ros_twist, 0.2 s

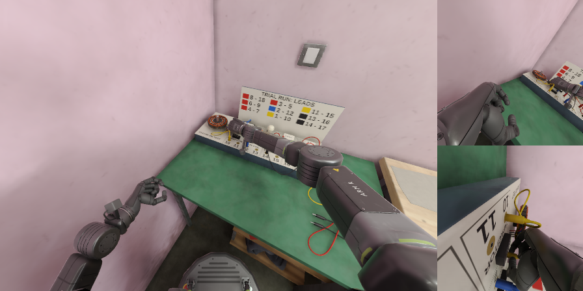R 757 -109 921, 79 -29 -55, 39 91 9, 0, tips 12 38 104, 18 58 109, 7 45 63, -11 43 56, -22 42 51. L 340 198 962, 44 -77 -46, -87 -50 0, 11, tips 18 -28 106, 18 -66 108, 7 -43 74, -10 -40 66, -22 -39 59. Base. Head 0 45. Camera 68 2 1460, 71 0 -71, 0 -100 0

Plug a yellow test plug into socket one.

right_twist: {linear: {x: 0.001, y: 0.002, z: -0.003}, angular: {x: 0.00, y: 0.00, z: 0.00}}
right_gripper: {position: 0.000}
right_thumb: {thumb_x: 0.000, thumb_y: 0.000, thumb_z: 0.000}
right_index: {index_x: 0.000, index_y: 0.000, index_z: 0.000}
right_middle: {middle_x: 0.000, middle_y: 0.000, middle_z: 0.000}
right_ring: {ring_x: 0.000, ring_y: 0.000, ring_z: 0.000}
right_little: {little_x: 0.000, little_y: 0.000, little_z: 0.000}
left_twist: {linear: {x: 0.003, y: 0.000, z: -0.001}, angular: {x: 0.00, y: 0.00, z: 0.00}}
left_gripper: {position: 0.011}
left_thumb: {thumb_x: 0.000, thumb_y: 0.000, thumb_z: 0.000}
left_index: {index_x: 0.000, index_y: 0.000, index_z: 0.000}
left_middle: {middle_x: 0.000, middle_y: 0.000, middle_z: 0.000}
left_ring: {ring_x: 0.000, ring_y: 0.000, ring_z: 0.000}
left_little: {little_x: 0.000, little_y: 0.000, little_z: 0.000}
cmd_vel: {linear: {x: 0.000, y: 0.000}, angular: {z: 0.00}}
head: {pan: 0.00, tilt: 0.00}
